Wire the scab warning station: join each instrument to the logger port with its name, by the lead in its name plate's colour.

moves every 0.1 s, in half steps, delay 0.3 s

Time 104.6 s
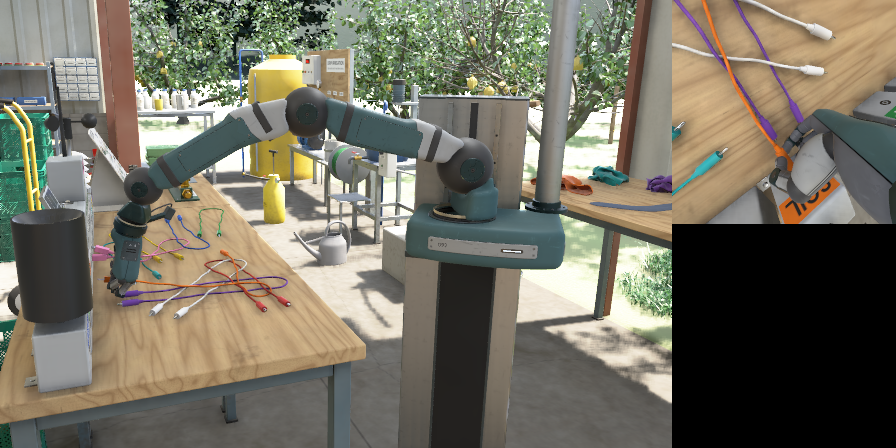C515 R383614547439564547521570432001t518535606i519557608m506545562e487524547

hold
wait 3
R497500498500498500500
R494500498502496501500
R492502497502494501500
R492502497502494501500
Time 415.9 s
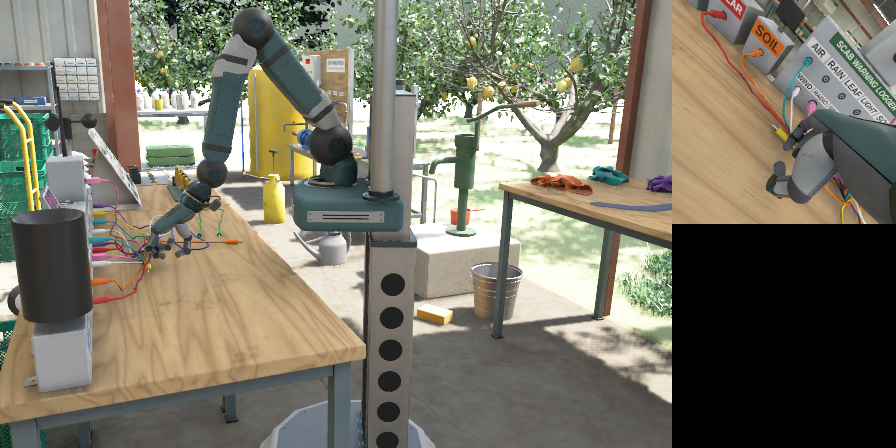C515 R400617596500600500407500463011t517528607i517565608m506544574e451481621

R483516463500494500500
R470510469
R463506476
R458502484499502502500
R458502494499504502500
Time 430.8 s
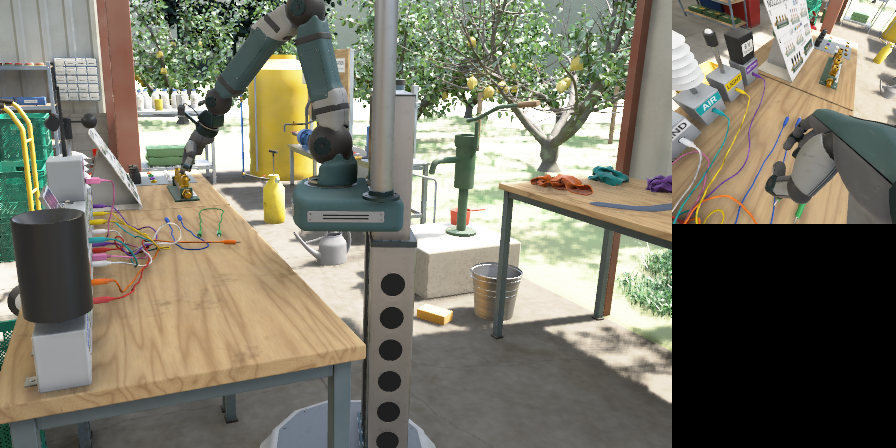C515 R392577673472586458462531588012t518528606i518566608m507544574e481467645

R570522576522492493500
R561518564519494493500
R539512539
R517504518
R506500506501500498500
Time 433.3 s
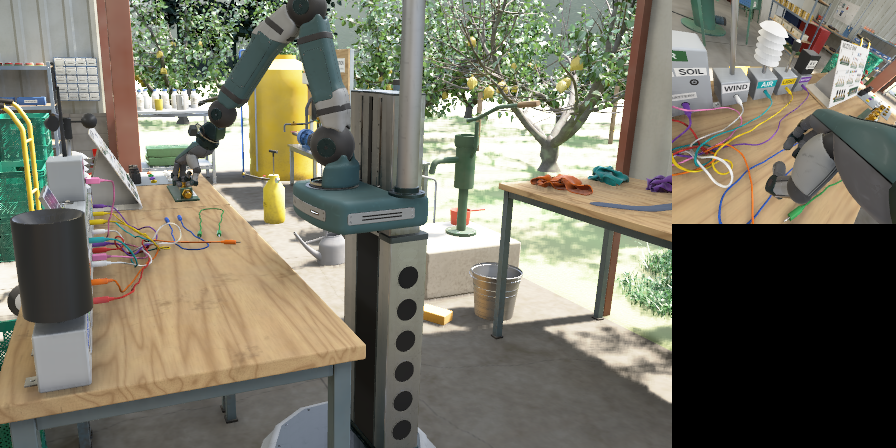C515 R395584649493596471421512560012t518528606i518566608m507544574e482467636

B500500590
B500500590
B500500592
B500500591
B500500589
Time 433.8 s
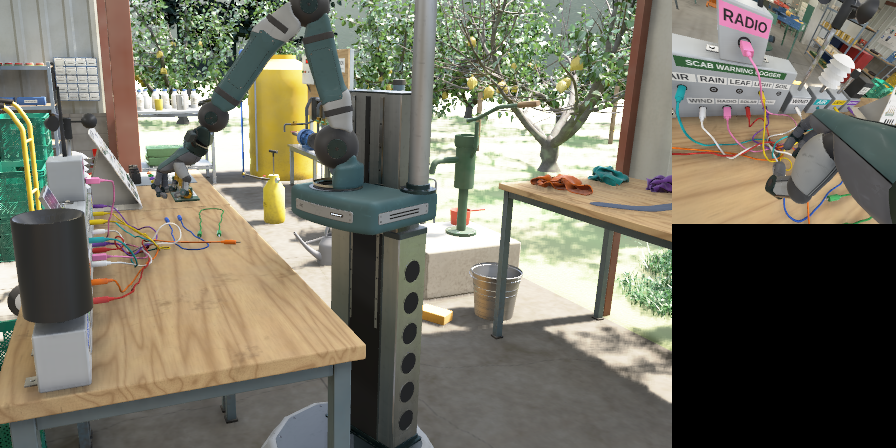C515 R398584614502596471406512533012t518528606i518566608m507544574e485467627

B500500588
B499500585
B499500583
B500500579
B500500575
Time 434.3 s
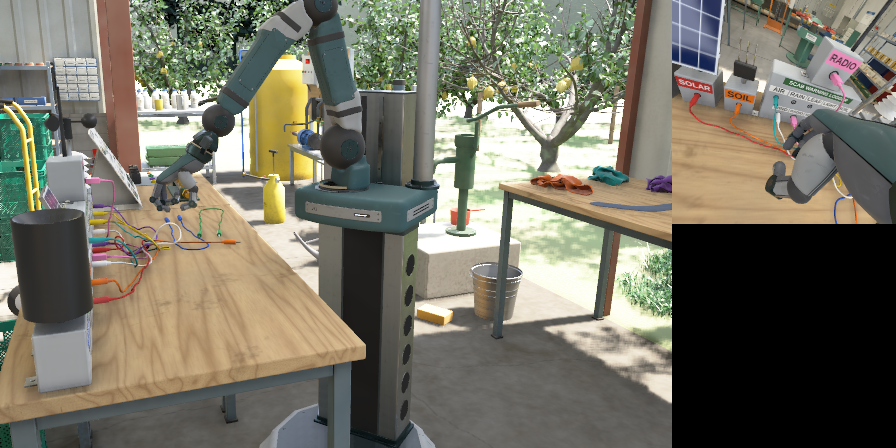C515 R411584579511596473401512502012t518528606i518566608m507544574e490467619

B500500570
B500500566
B500500561
B500500555
R500500500 B500500549
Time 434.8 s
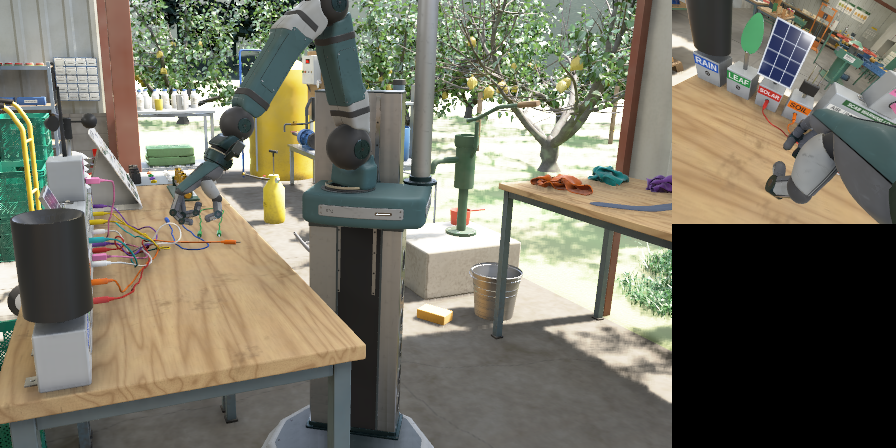C515 R432584553518596477404512474012t518528606i518566608m507544574e496467614

B500500543
B500500537
R500500500 B500500530
B500500524
B500500516
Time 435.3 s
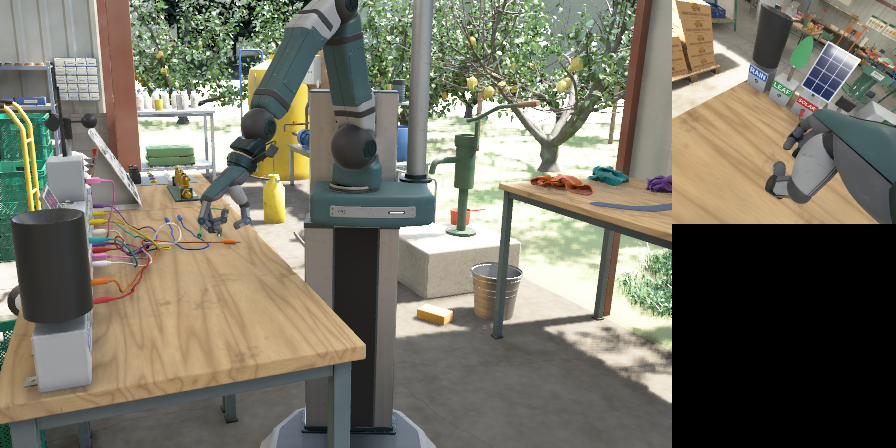C515 R449584540522596480411512457012t518528606i518566608m507544574e501467611

R497500501 B500500509
B498500503
B492500501
B483501500
R501498503 B473501500
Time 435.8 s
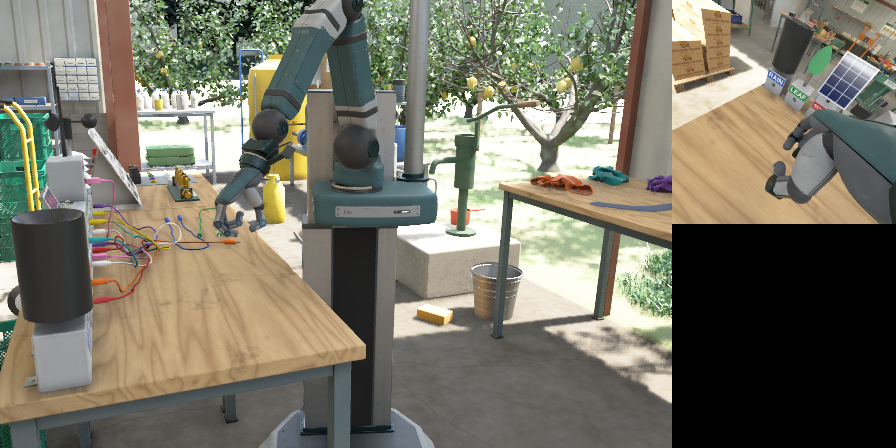C515 R457584535523596482414512450012t518528606i518566608m507544574e503467610

B464500501
B456500503
B448500502
B441500500
B435500501
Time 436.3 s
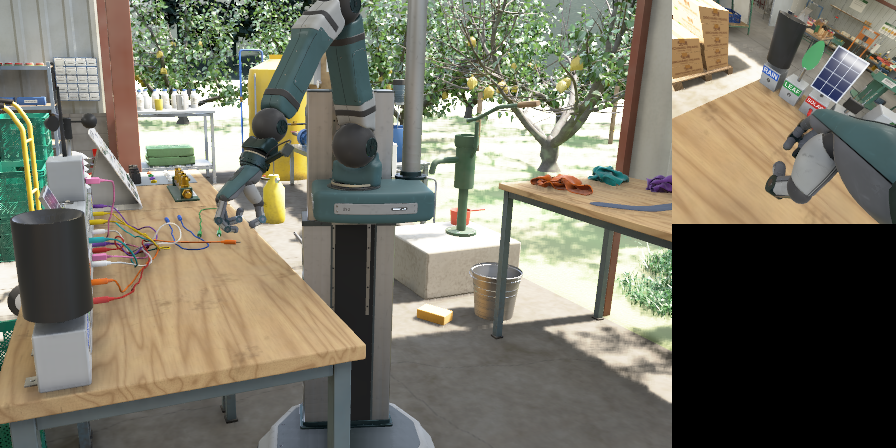C515 R456584545523596482414512450012t518528606i518566608m507544574e502467620

B431500501
B428500501
B427500500
B426500500
B427500500
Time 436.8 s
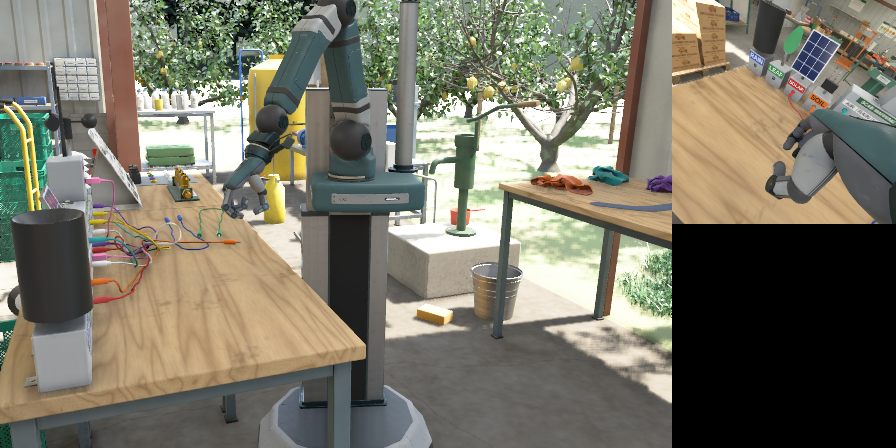C515 R453584575523596482414512450012t518528606i518566608m507544574e500467650

B428500500
B432500500
B437500500
B443500501
B450500500
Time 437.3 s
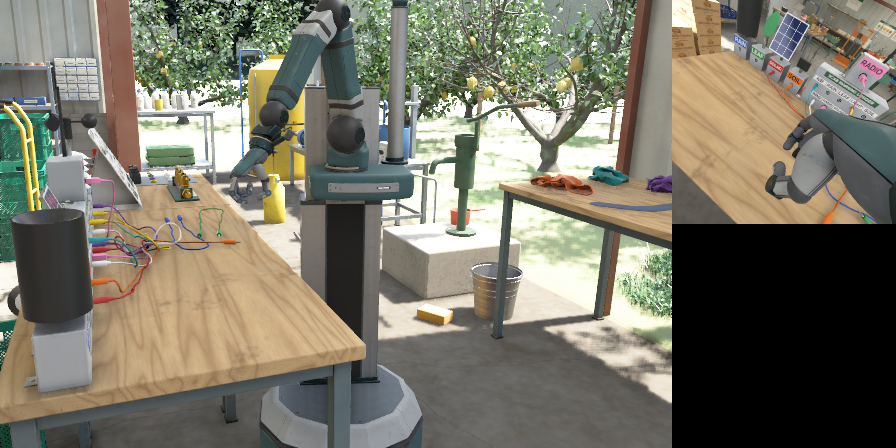C515 R450584613523596482414512450012t518528606i518566608m507544574e497467687

B458500500
B467500500
B476500500
B485500500
hold
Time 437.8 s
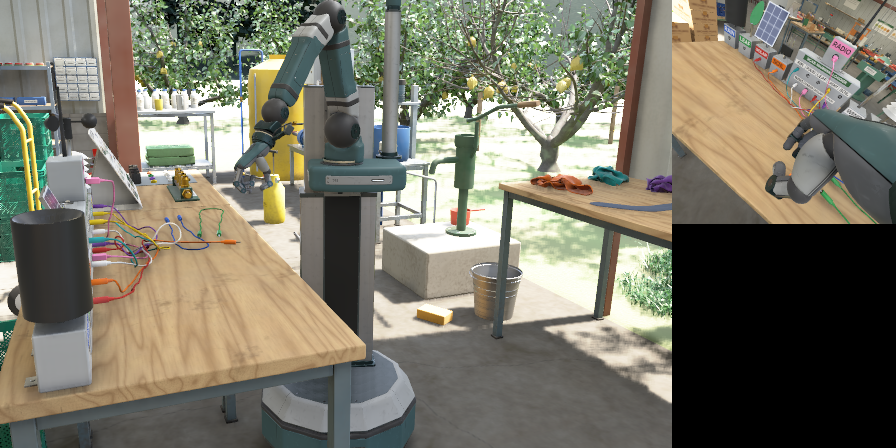C515 R448584641523596482414511450012t518528606i518566608m507544574e494467715

hold
hold
hold
hold
hold
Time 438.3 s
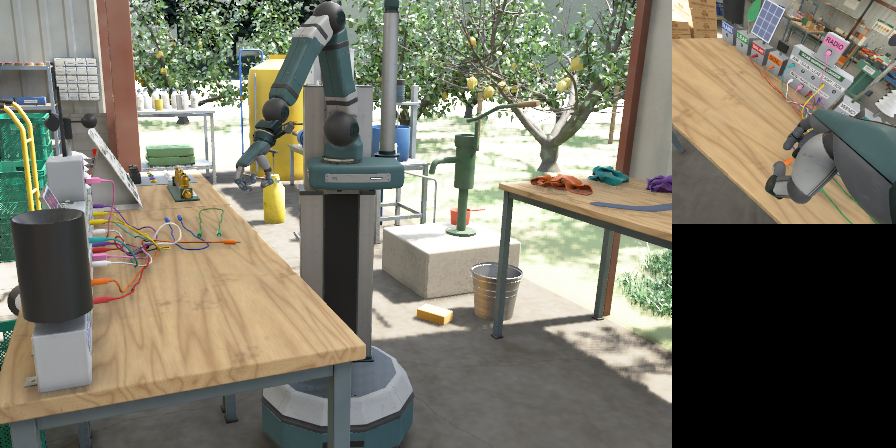C515 R447584647523596482414512450012t518528606i518566608m507544574e493467722

hold
R492510497503490507500t500501500
R486520496506480513500
R481528492507474519500
R478532493507472522500
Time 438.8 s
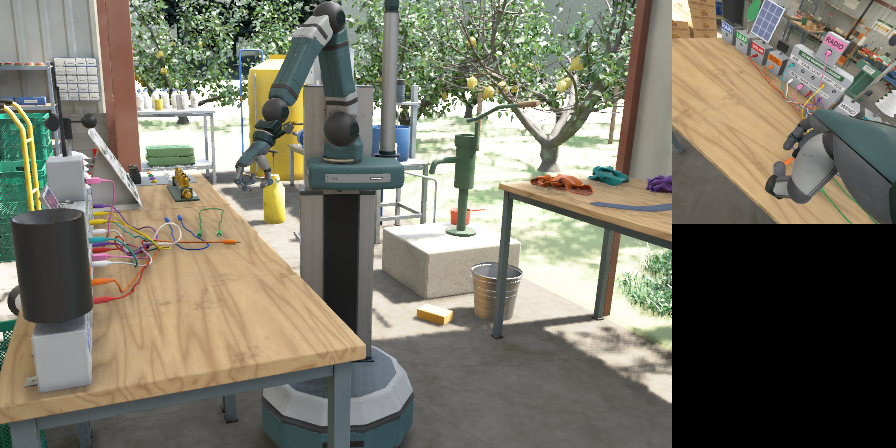C515 R447584647523596482414512450012t518528606i518566608m507544574e493467722

R477532495509470523500
R476532496509470523500
R476532496509472523500
R478534497509472523500
R478534497509472523500
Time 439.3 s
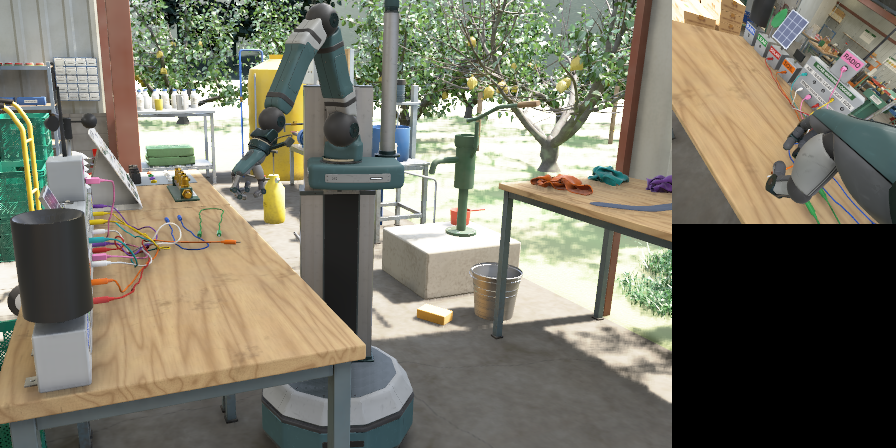C515 R442591646511599492426503433012t518528606i518566608m507544574e488469715

R478532497509472523500
R477532499511472524500
R477532499511472524500
R478532500511472524500
R478532500511474524500
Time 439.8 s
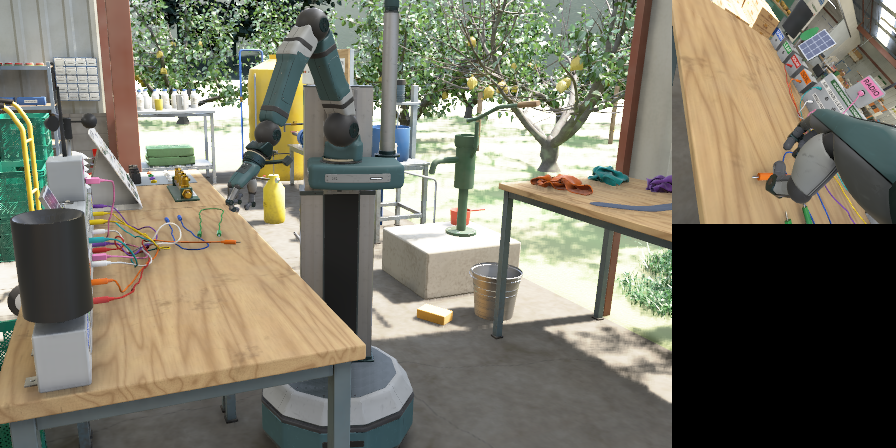C515 R435599646491600501446496416012t518528606i518566608m507544574e481473708

R477532502511474524500
R477530502511474524500
R480526501510478521500
R484522502510482518500
R489518502507484514500
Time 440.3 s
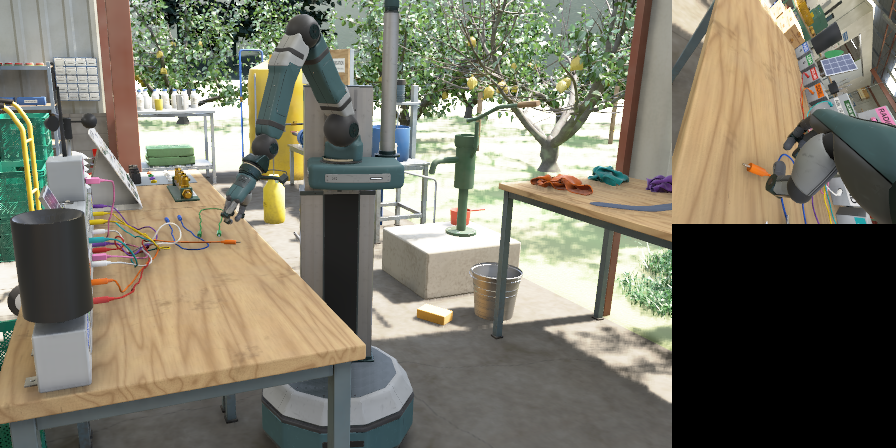C515 R429607646470595506468496405012t518528606i518566608m507544574e475478701

R492514502506488513500
R494508501
R497502501501498503500
R500500500
hold
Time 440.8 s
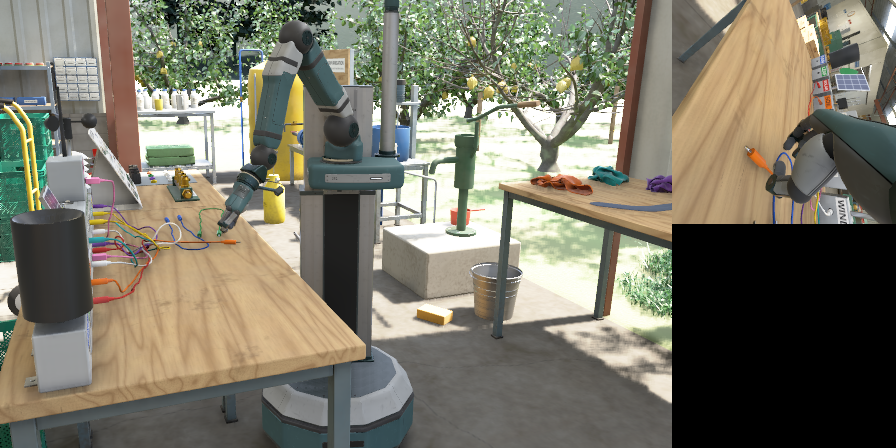C515 R424613646455589507485500401012t518528606i518566608m507544574e470482696

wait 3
R504516505
R505532510
R503542509
R502538504
R502530501
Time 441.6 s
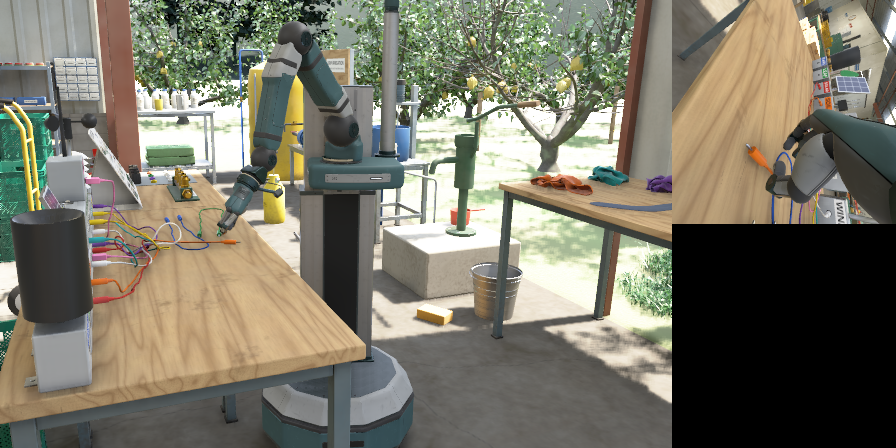C515 R424614647453588507485500401012t518528606i518566608m507544574e469483696

R502522501
hold
hold
Rt500504501i500496501
hold
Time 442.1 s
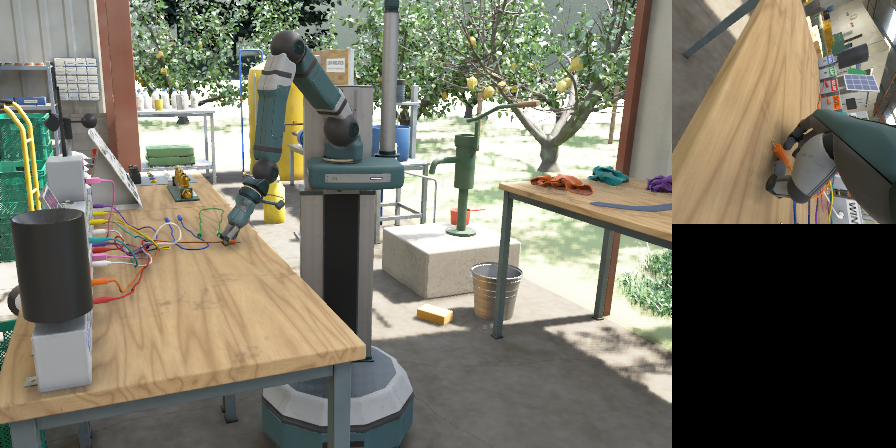C515 R425622648453588507485500401012t518528606i518566607m507544574e465489690

Rt500504500i500496500
Ri500495500
Rt500502500
Ri500496500
Rt500502500i500496500
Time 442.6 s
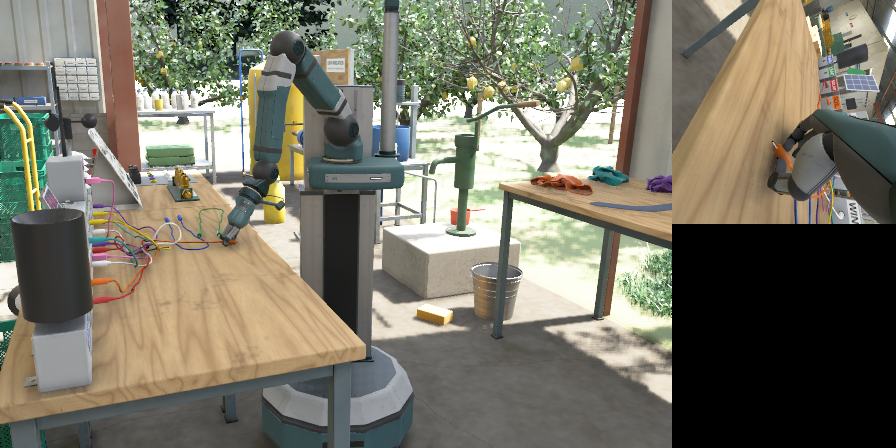C515 R425622648453588507485500401006t517532606i518563607m507544574e465489690

Rt500498500i500499500
Rt501501499i501498499m500500499
Rt501503498i501496498m500500497
R499504502501502498500t501504498
R499502502499510490500t500505498i500495498m500500497
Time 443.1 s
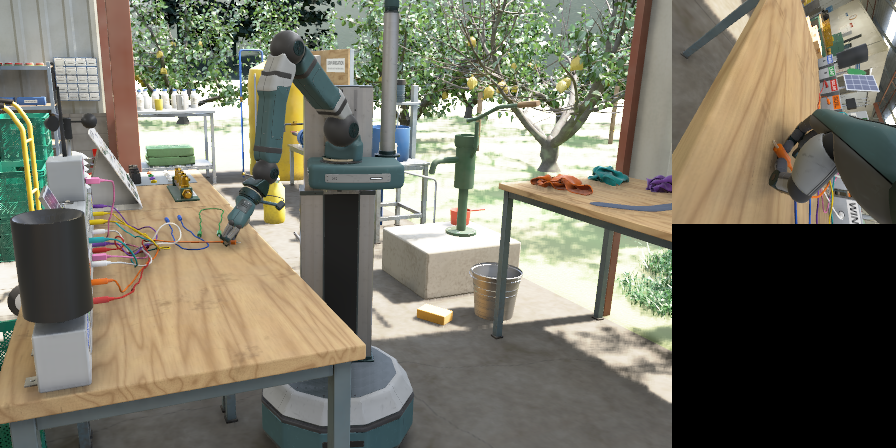C515 R425622648453588507485500401003t517533606i518559607m507544574e465489690

R499502502496520481500m500500497
R499500502494526477500t500504499m500500497
R499500502495528475500m500500497
R497500501494528477500m500500497
R497500501491530477500t500503499i500497499m500500497
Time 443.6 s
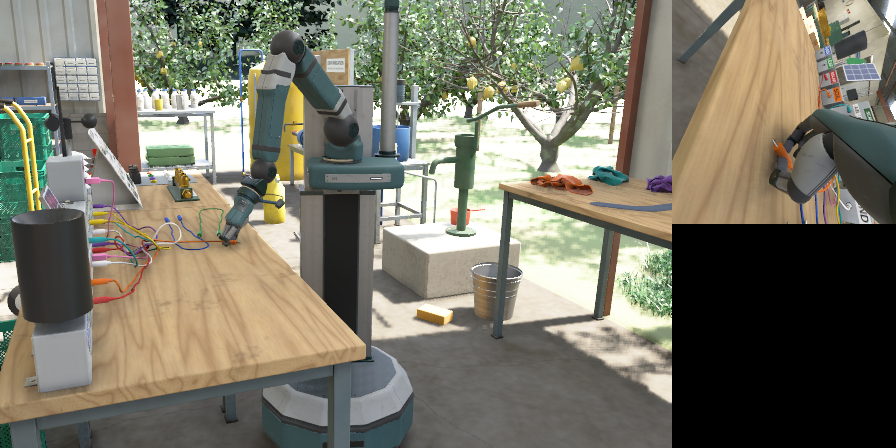C515 R425623648462592509476499403002t518535605i518558607m507544569e465489691

R499500502490530479500t500501500i500498500
R499500502490530479500
R499500502489530481500m500500501
R499500502488532482500
R499500502488532482500
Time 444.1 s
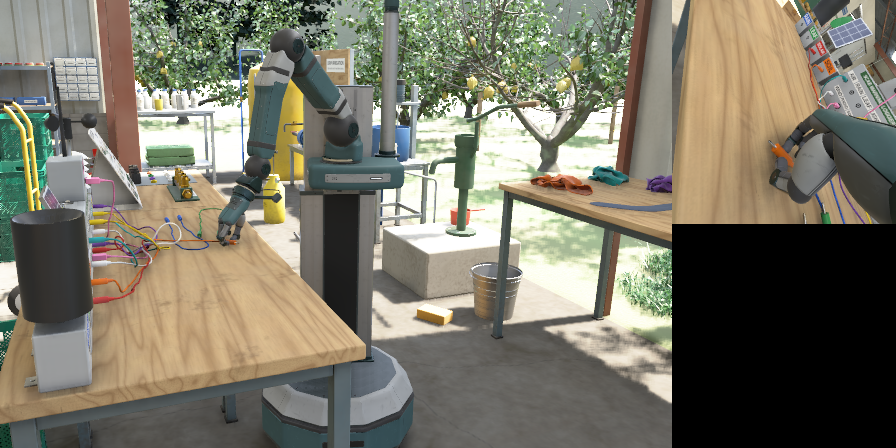C515 R426623648484598509452500412002t517534606i518558608m507544565e465488693

R499500502485532483500
R499500502484532485500
R501502503484530485500
R501502503484530485500
R501502503483530486500
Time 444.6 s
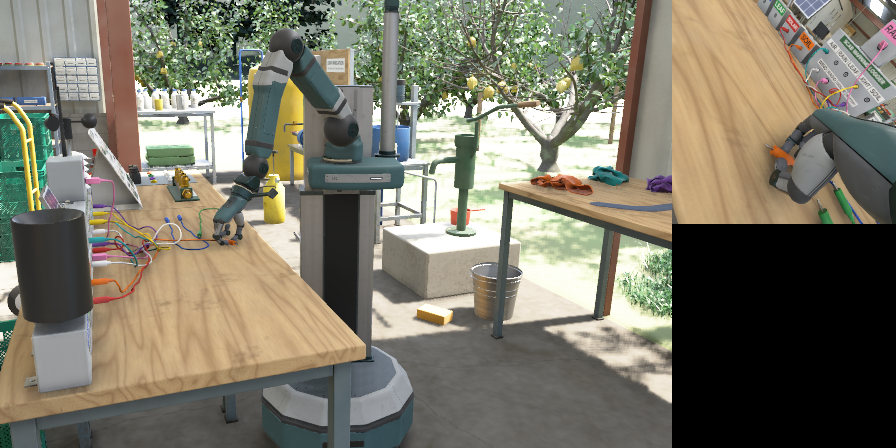C515 R426623648501600499430500429002t517534606i518558608m507544566e464488693

R499502502482530488500
R500502500479530489500
R500500500479530489500t501502499m500500501
R501500503478528490500
R501502503475528491500
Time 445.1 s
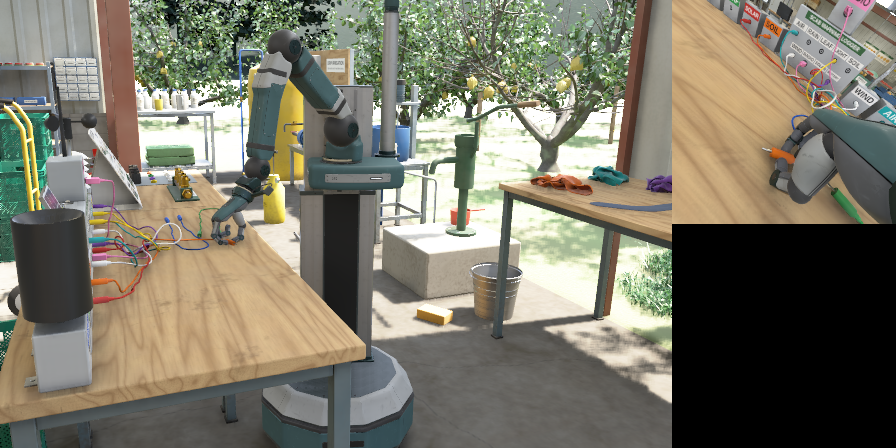C515 R427623648511598482413500450002t517534606i518558608m507544566e463488694

R501502503475528491500
R501502503474526493500
R502502501473524494500i501497499
R502502501470524495500t501503499i501497498m500500499
R502502501470524495500i501496498m500500498
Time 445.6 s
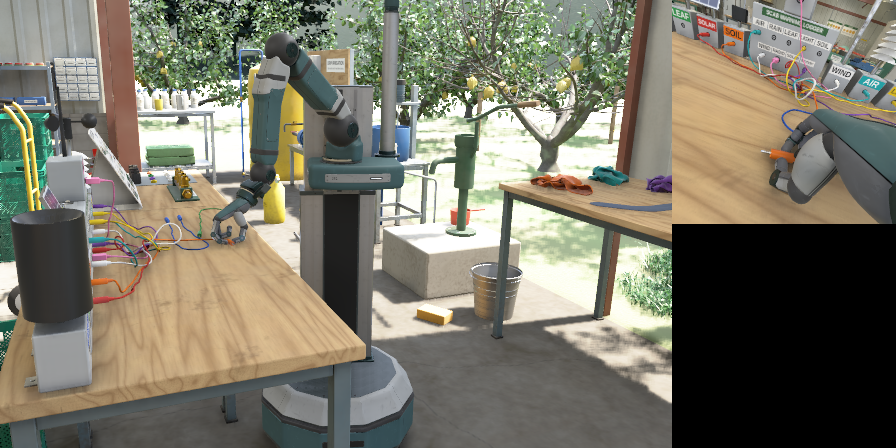C515 R427623647512590459404500473002t517534606i518558608m507544567e461490693

R500502500469522496500t501504498m500500497
R500502500471518498500t501505498i500496498m500501498
R502502501481510500500m500501498
R502502501493504500500
hold
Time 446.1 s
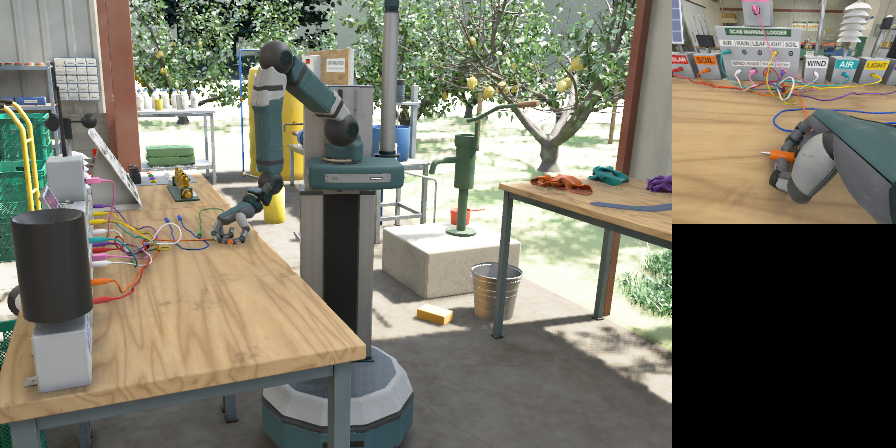C515 R427623646505576435400500493002t517534606i519558607m507544565e457496689

hold
hold
R498478499t502512493i502489494m500500501
R497456498499502497500t504522486i505481487m500499502
R488442490495508490500t505529479i506475480m500500501
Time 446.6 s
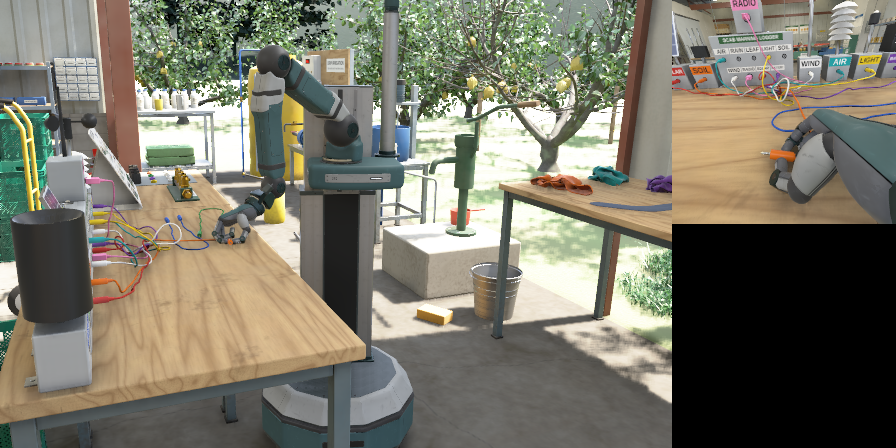C515 R427623646503572431400500496003t517534606i518558607m507545563e455499687

R480446482493514481500t504525483i505479485m500500499
R471462474490518475500t503522486i505481487m500500497
R468478472490522472500t502518489i504483490m500500497
R464488472490524472500t502514492i503487493m500501498
R459490471490524472500t501513492
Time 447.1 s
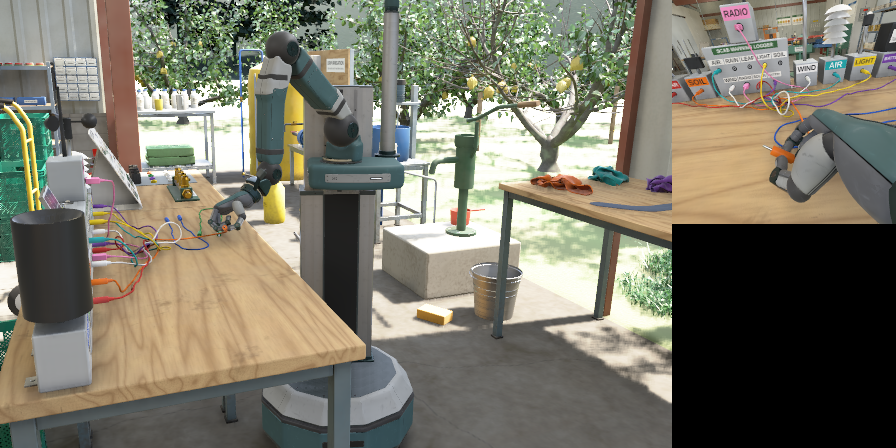C515 R424612643505569428400509502000t518536606i519557606m507545564e461490693

R454490472491526473500
R451490473491526473500t501515491i503486492m500500501
R448490473490528475500t502518489i504483490
R447488475490528475500t502521486i504481487
R446488477492528476500t503523484i505479485
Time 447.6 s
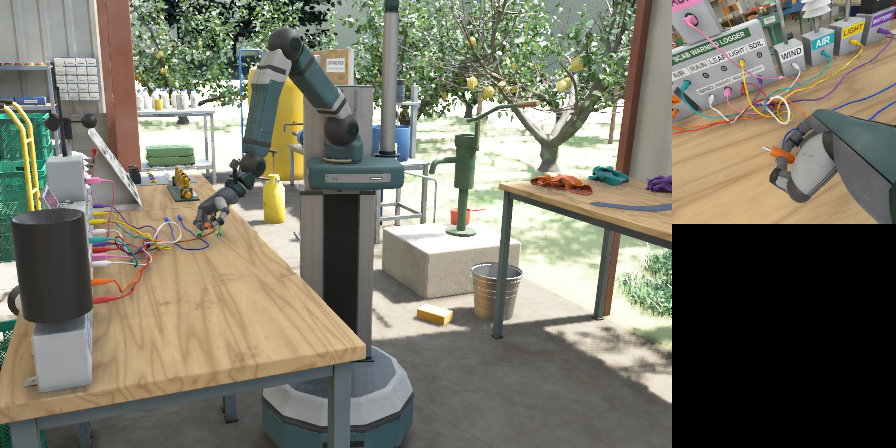C515 R414608636505561421408534521001t518536606i519557607m507546561e463487696

R445486478492528476500t504526481i506477482
R445486478494530477500t504528479i506475480
R444482480494530477500t504529478i506474479
R444482483494530477500
R444480483493530478500
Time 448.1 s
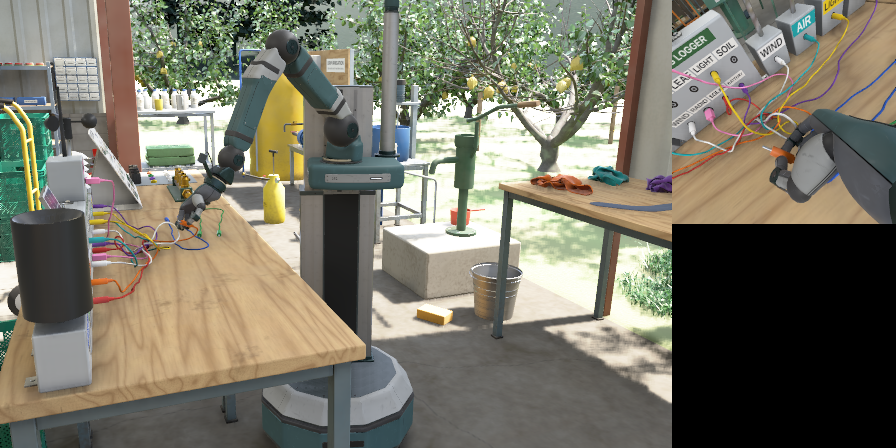C515 R401605629497554416426555538000t518536606i519557607m507545562e461488695

R443480485494530480500
R442480486494532480500
R442480486494532480500
R442480486494532480500
R441478488496532481500
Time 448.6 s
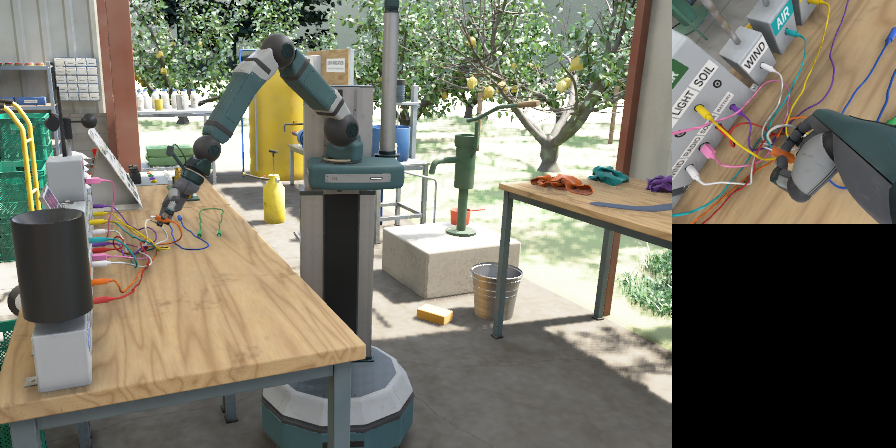C515 R386600624485551415451570551000t518537606i519557607m507545562e458491695

R439480491496534481500
R436482492495534482500
R436488492496532483500
R438500489497526486500
R441510488497520491500
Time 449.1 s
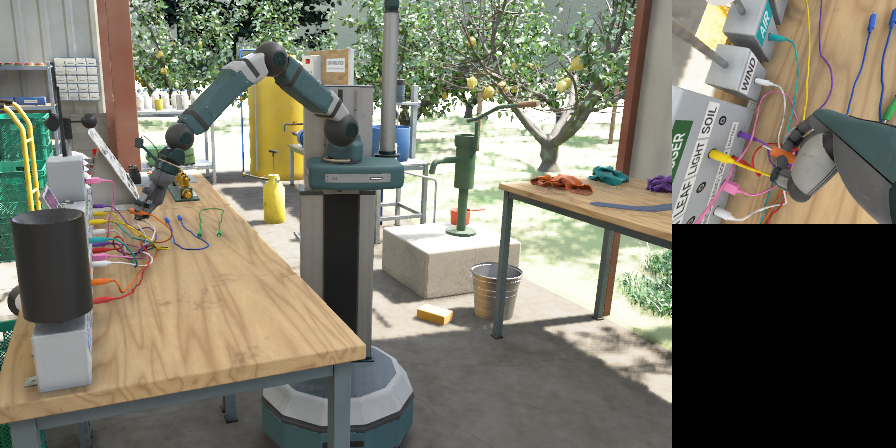C515 R371595621470552420481579558000t518537606i519557607m507545562e453497693

R451520487498514496500
R463524490
R480516494500502500500
Rt504526480i506475481
Rt503523484i505478485m500501498
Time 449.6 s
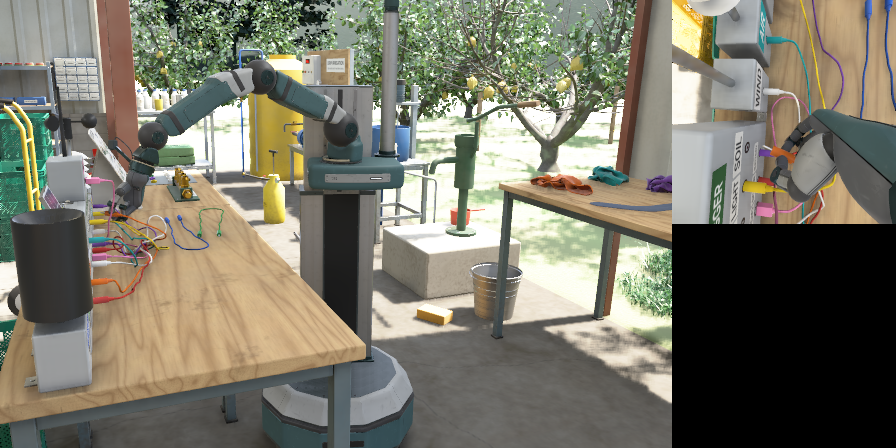C515 R356597618460553425499581558000t518537606i519557607m507545562e445509690

Rt502519487i504481488
Rt502516490i503484491
Rt502515491i503485492m500499500
hold
Rm500499502
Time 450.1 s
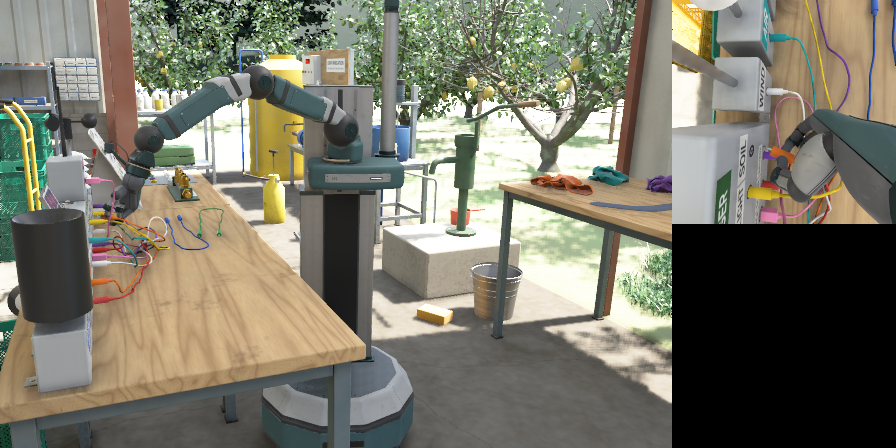C515 R354598618460553425500581558000t518536606i519557607m507546560e443513689

hold
hold
R500500500502490504500
R497500501506480509500
R497500501508476510500
R497500501508476510500
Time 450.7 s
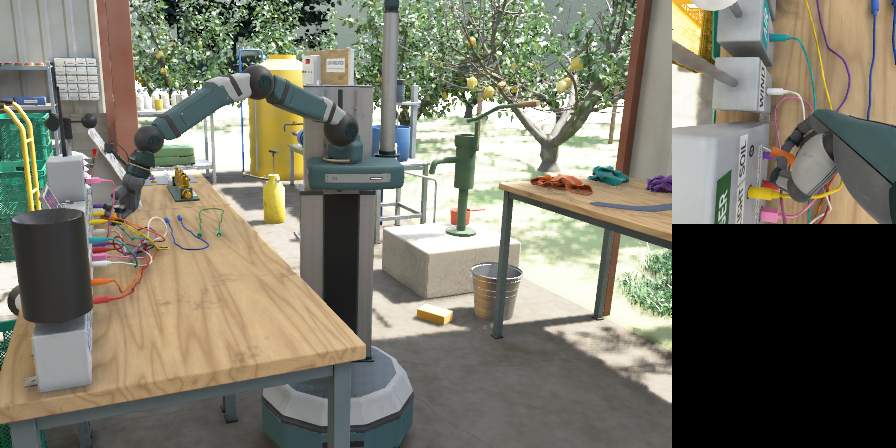C515 R354598618460553425500581558000t518536607i519557608m507545562e443513689

R500500500506480509500
R499500502505486508500
R499500502502492504500
hold
hold
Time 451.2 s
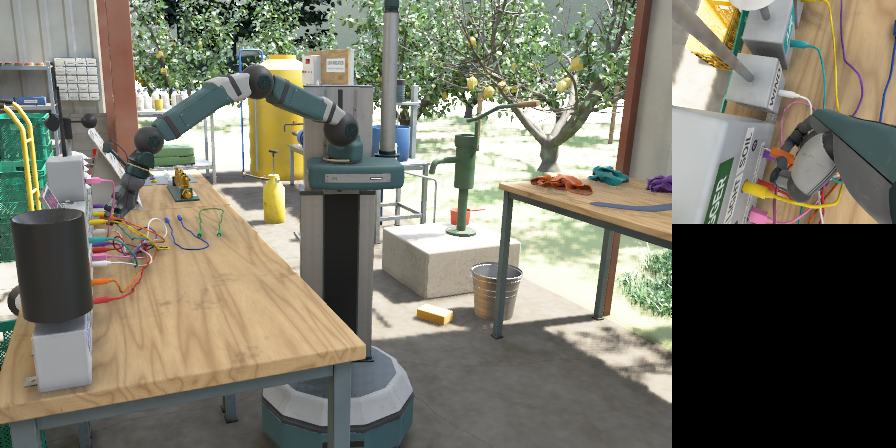C515 R354598618470555422482577561000t518536607i519557608m507545562e442512690

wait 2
R498500499505498496500
R495500497508496491500
R492500497511496490500
R494500498508496491500
R498498499506498494500
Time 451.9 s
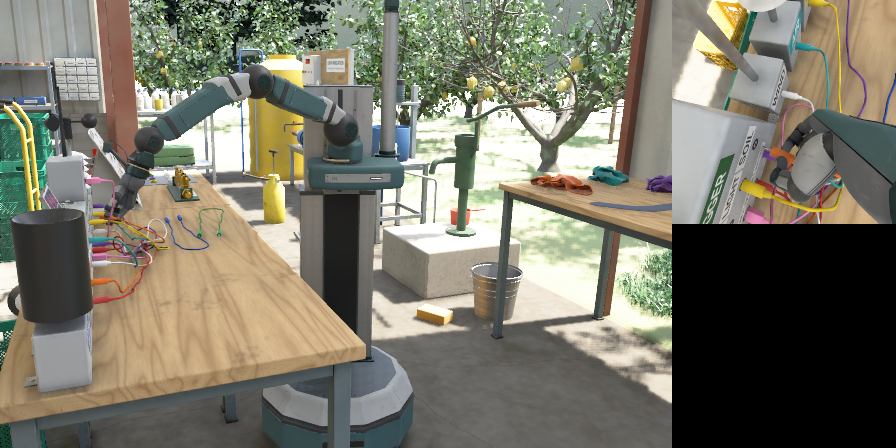C515 R354598618473556422479576561000t518536607i519557608m507545562e442513690

hold
R500500500
hold
hold
hold
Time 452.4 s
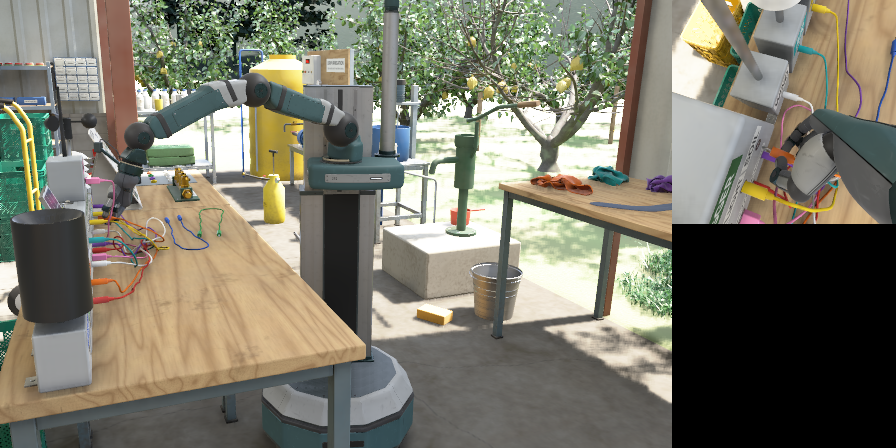C515 R353599618479562425483573566000t518536607i519557608m507545562e440518688

R497502498500502500500
R493502496498504499500
R493502496
R492498497
R493498500
R494496501500502500500
R496496502
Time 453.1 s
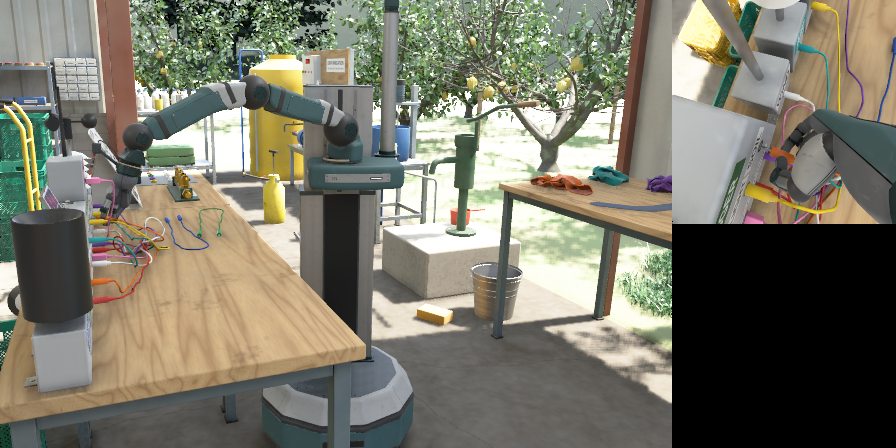C515 R352599617478562425484574566000t518536607i519557608m507545562e440520688

R496496502
R496496502
R496496502t503519488i504483489
R496496502t503521486i504480487
Rt504524483i505478484
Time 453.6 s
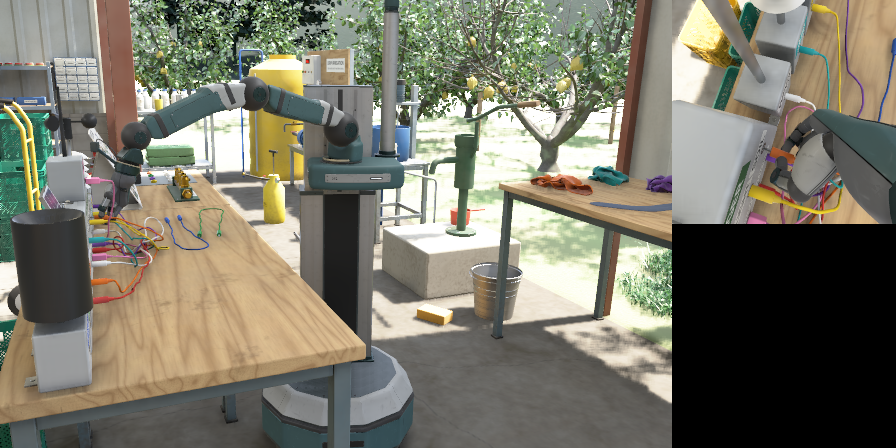C515 R351598617477562425485574566000t518536607i519557608m507545562e439521688

Rt505526481i506476482
Rt505529478i506474479
Rt506530476i507473477
Rt505530476
hold
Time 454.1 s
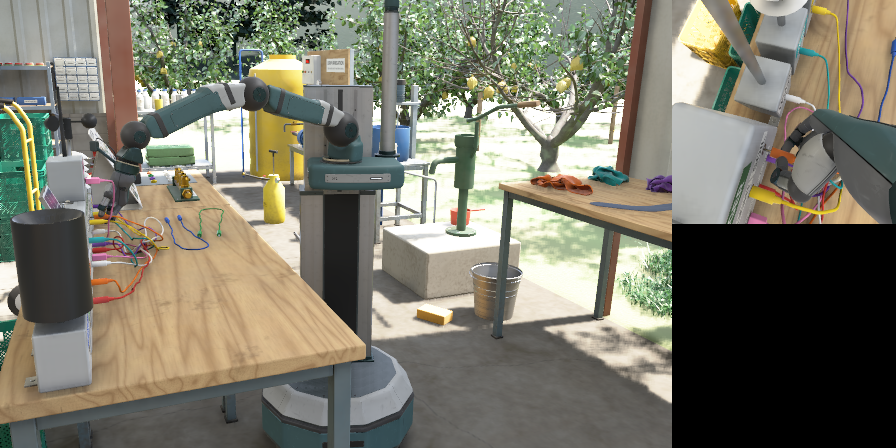C515 R351598617477562425485574566000t517536607i519557608m507545562e439521688

hold
R493498500
R491498499
R488498500
R487498498500502500500
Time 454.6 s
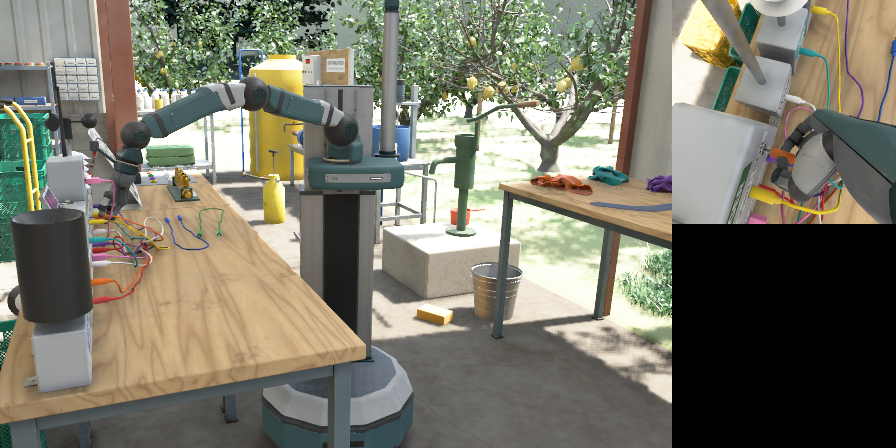C515 R351598617477562425485574566000t517536607i518557608m507545562e439521688

R486496496
R486496496
R486496496
R484496495
R483496494
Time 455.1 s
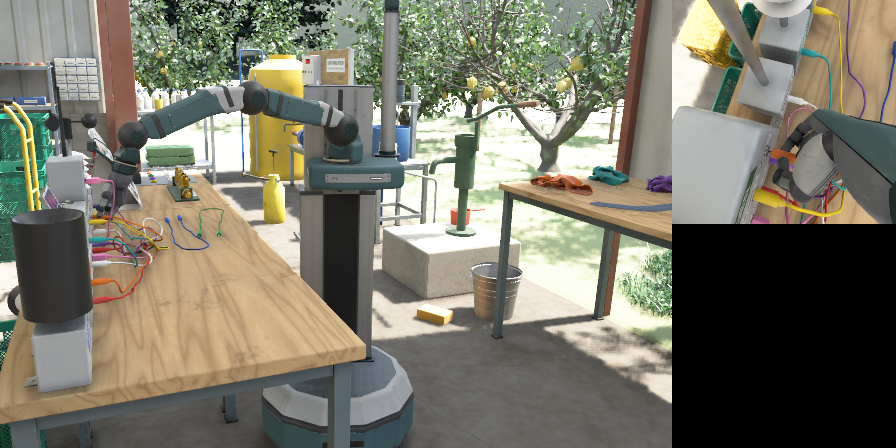C515 R349598617477563425485574566000t515537607i518557608m507545562e438524688

R483498494
R484498495
Rt510527478
hold
hold
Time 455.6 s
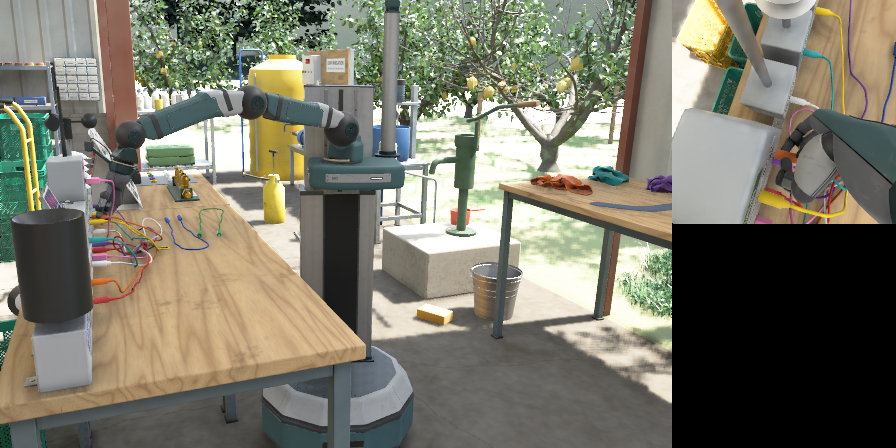C515 R348598617477563426486574566000t512538605i518558608m507545562e437527687

R495498497t510524482i506474480
R501500498500500500500t509521486i505477484m500500499
R501500498t509518489i505480487m500501498
Rt507514491i503484490
R503500499t506511494i502488493m500501498
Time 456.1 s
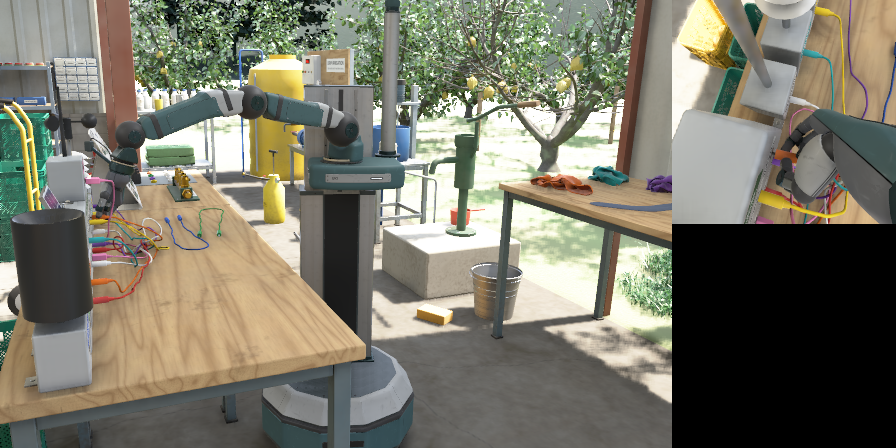C515 R348598617477562425486574566000t511538605i519557608m507545562e437527687

R506500499500498500500t506507497i502492496
R509500501t505505498i501494497m500499500
R511500502t503503499i500496499m500499502
R512502503t502503499i500497499m500498504
R512502503m500499505
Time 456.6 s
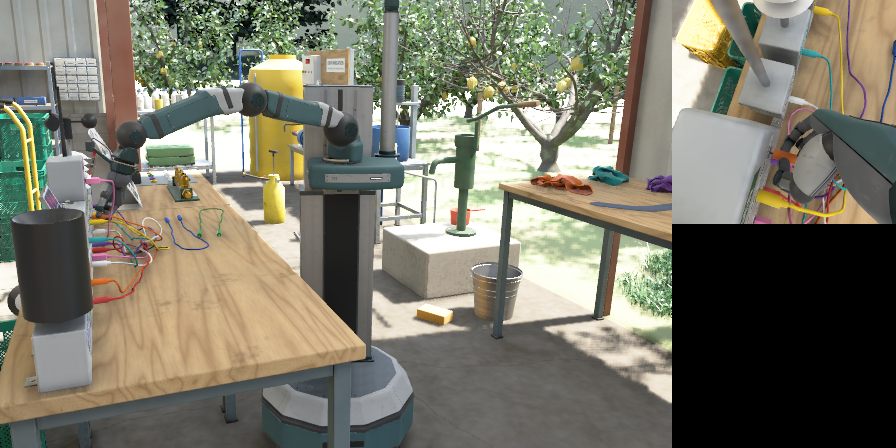C515 R348598617477563425486574566001t515536606i519557608m507546560e438525688

Rt500504498m500499505
R506500502m500500504
hold
hold
hold
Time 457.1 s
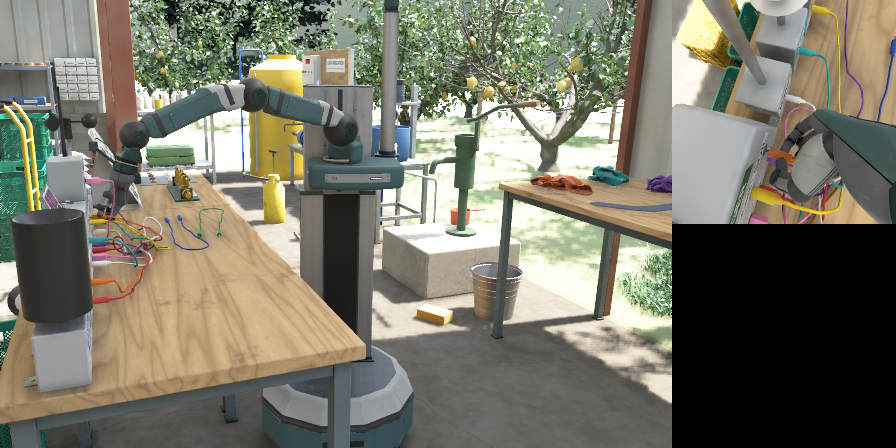C515 R350598617477562425486574566002t517534607i519557609m507544566e439522688

hold
Rm500499501
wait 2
R496500502t500511494i501490494m500500501
R494498501t501521487i503481487
R491498499t504529478i506474478m500501498
R489498498t504527480i506476481m500500497
R488498497t504523485i505479485
R486498496m500500497
